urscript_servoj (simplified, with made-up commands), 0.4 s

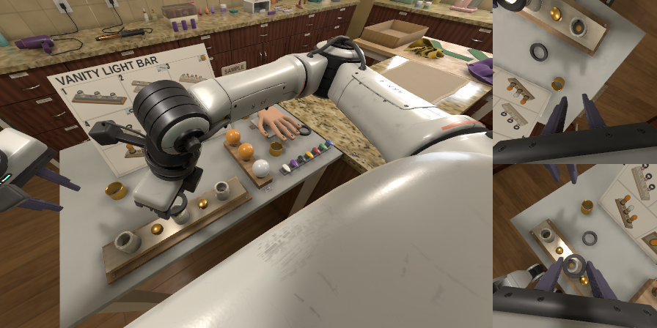R joints 87 25 -84 125 -106 84 56, 377 5 969, 26 24 -94, 69 -73 0, 57. L joints 96 46 -90 114 -104 89 -75, 499 199 990, 34 7 -94, -59 79 -15, 37. Torso joints 369. Base. Head -32 52. Camera 134 -40 1331, 53 -33 -78, -53 -85 0
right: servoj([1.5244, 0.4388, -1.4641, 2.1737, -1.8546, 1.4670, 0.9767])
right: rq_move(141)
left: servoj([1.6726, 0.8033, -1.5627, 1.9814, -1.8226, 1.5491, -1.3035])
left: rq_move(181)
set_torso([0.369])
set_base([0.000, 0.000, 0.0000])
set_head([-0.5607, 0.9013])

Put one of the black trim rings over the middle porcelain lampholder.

right: servoj([1.5204, 0.4315, -1.4921, 2.1826, -1.8706, 1.4415, 0.9702])
right: rq_move(154)
left: servoj([1.6720, 0.8041, -1.5629, 1.9821, -1.8234, 1.5481, -1.3035])
set_base([0.000, 0.000, -0.0002])
